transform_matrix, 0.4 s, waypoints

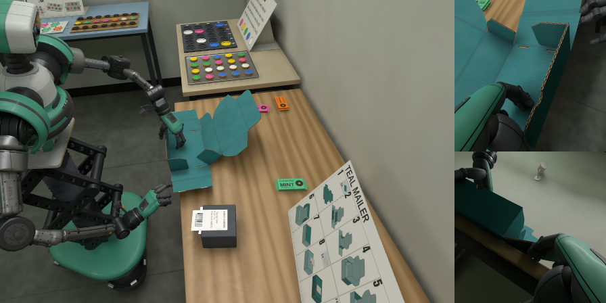R 448 -220 766, 81 41 -42, 37 19 91, 75, tips 15 1 124, 24 92 125, 7 90 125, -10 40 66, -21 39 59. L 461 18 827, -25 7 -97, -78 57 24, 71, tips 15 -2 125, 24 -88 125, 6 -87 124, -10 -41 64, -21 -39 59. Base. Camera 576 -974 1706, 9 71 -70, 99 -16 -3
right matrix: -0.452 0.370 0.811 0.448 0.892 0.193 0.409 -0.220 -0.005 0.909 -0.417 0.766; gripper: 0.075; thumb: 0.015 0.001 0.124; index: 0.024 0.092 0.125; middle: 0.007 0.090 0.125; ring: -0.010 0.040 0.066; little: -0.021 0.039 0.059
left matrix: -0.570 -0.783 -0.250 0.461 -0.817 0.573 0.067 0.018 0.091 0.242 -0.966 0.827; gripper: 0.071; thumb: 0.015 -0.002 0.125; index: 0.024 -0.088 0.125; middle: 0.006 -0.087 0.124; ring: -0.010 -0.041 0.064; little: -0.021 -0.039 0.059
base: 0.000 0.000 0.000

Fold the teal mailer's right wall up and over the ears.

right matrix: -0.606 0.392 0.692 0.453 0.795 0.302 0.526 -0.218 -0.003 0.869 -0.495 0.818; gripper: 0.076; thumb: 0.015 0.002 0.124; middle: 0.007 0.093 0.125
left matrix: -0.569 -0.778 -0.267 0.459 -0.817 0.572 0.075 0.020 0.094 0.261 -0.961 0.820; gripper: 0.072; thumb: 0.015 -0.003 0.124; index: 0.024 -0.089 0.125; middle: 0.006 -0.091 0.125
